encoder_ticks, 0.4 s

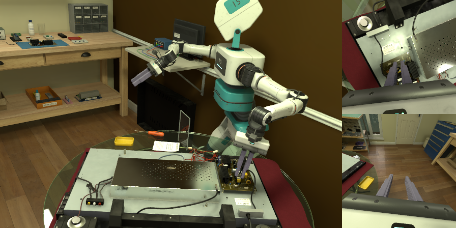R joints 92 25 -89 102 -141 73 76, 637 -37 268, 81 12 -58, 14 -99 -1, 44. L joints 99 112 -94 80 -90 84 35, 241 721 149, 18 3 -98, 91 -38 15, 13. Torso joints 297. Base. Camera 719 1734 888, -16 -90 -42, -99 14 6
3090,2335,1035,3204,448,2878,2914,44,3173,3322,982,2954,1022,3008,2451,13,297,0,0,2048

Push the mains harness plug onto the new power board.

3090,2335,1035,3203,448,2877,2914,44,3141,3191,984,2681,1086,3148,2422,0,297,0,0,2048
